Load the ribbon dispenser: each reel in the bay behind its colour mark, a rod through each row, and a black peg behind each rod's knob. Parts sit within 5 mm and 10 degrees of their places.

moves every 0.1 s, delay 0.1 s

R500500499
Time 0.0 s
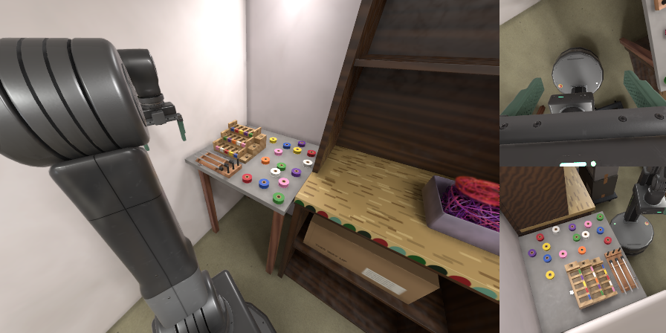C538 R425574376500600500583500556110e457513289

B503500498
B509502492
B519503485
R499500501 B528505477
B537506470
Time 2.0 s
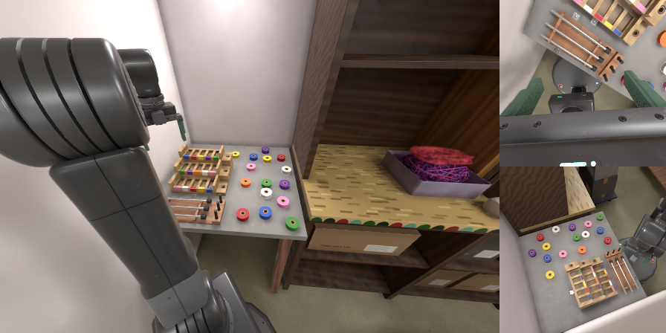C538 R425574375500600500583500556110e458513286

B519504485
B509502493
hold
hold
hold
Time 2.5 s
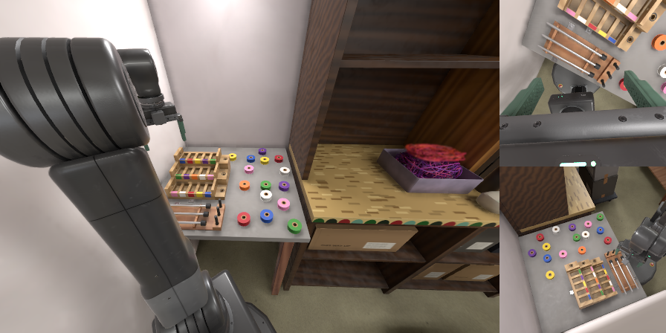C538 R425574375500600500583500556110e457513288

hold
R507505498501499501462
R517511496503499503500
R529518494506498505500
R538525493507498506500
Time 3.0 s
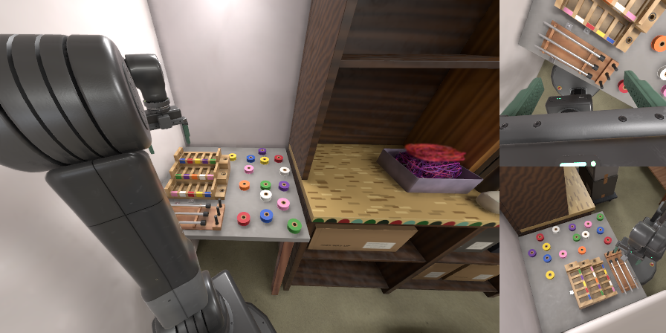C538 R432579374496600504582501558110e461512283

R542528492508497507500
R542529492508497507500
R542530492508497506500
R542530492509497506500
R542529492509498506500
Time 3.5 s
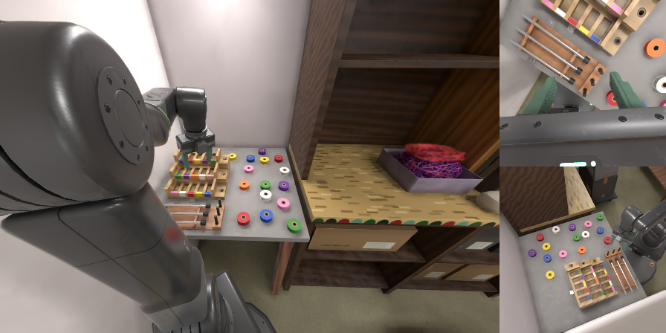C538 R453593371483597517578503562072e465512272

R542529492508498506500
R542530493508497507500
R541530493508497507500
R541530492508497506500
R541530492508497506500
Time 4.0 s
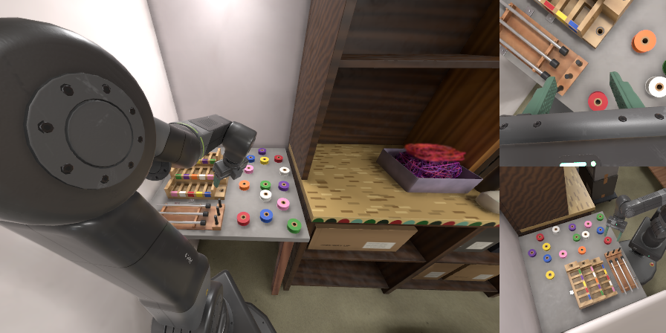C538 R476610367469590531575503566072e465512272

R541530492508497506500
R541530492507497506500
R541530492507497506500
R540531493508496506500
R539532492508496506500
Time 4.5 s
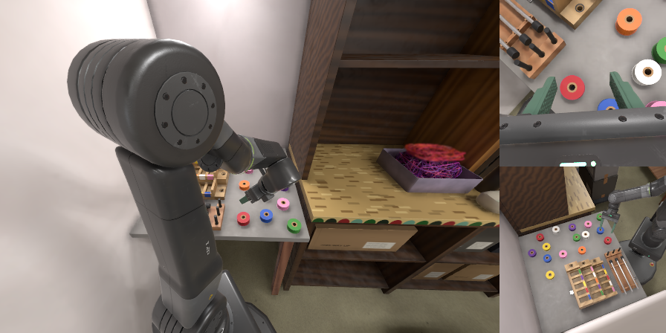C538 R499627362456579542571502571072e475513289

R538531492508497506500
R533529493507498506500
R526526495506498505500
R515518496504498503500
R506509498502499501500
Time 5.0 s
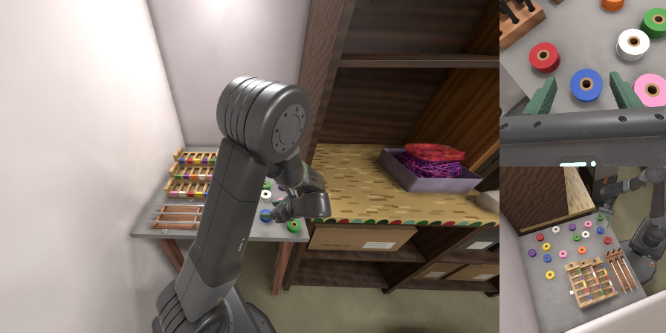C538 R516643359445568549567501575072e501523305

R501503499
hold
hold
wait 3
R498499500
hold
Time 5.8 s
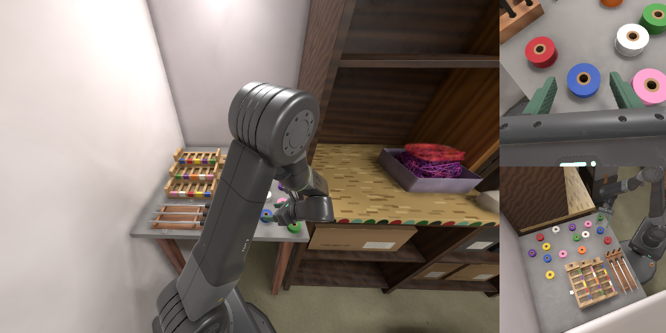C538 R518644359444567549566500575072e505525307

hold
hold
R497502502502500502500
R494505504504500504500
R493510505505500505500
R494515505505500506500
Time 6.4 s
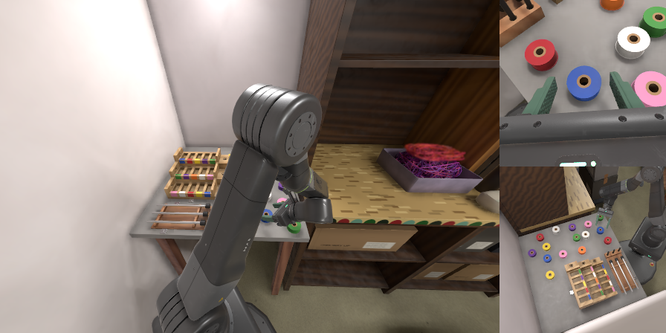C538 R516645360442564551566500575072e507527308

R496518503504500505500
R498518501
R498513500
R499507499
hold
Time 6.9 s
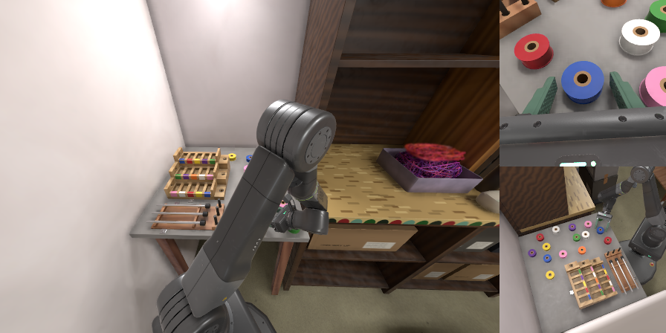C538 R515654361438557554566500575072e516534313

R499500500
R499500500500500500480
R499500500
hold
hold
hold
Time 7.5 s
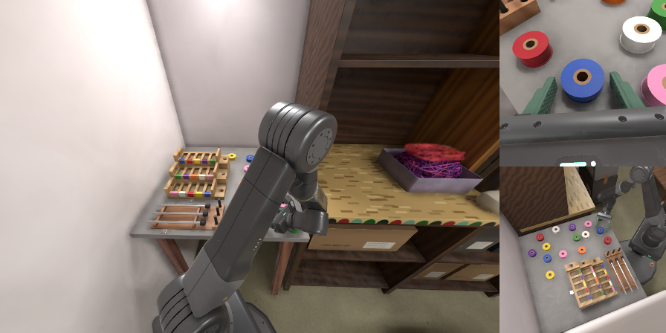C538 R515655361438557554566500575066e517534314

hold
hold
R499499500500500500496
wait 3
R497494500499500498505
R495487501499499495500
R487481505497497490500
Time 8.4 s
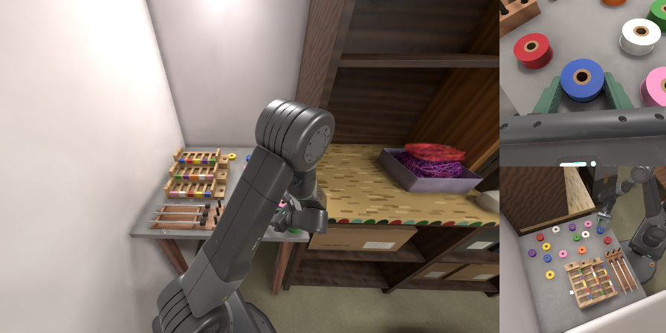C538 R514652361440560553566499575055e513531312

R479478508495496486500
R473478511494495483500
R471480512494494483500
R471482513494494483500
R471484513494495482500
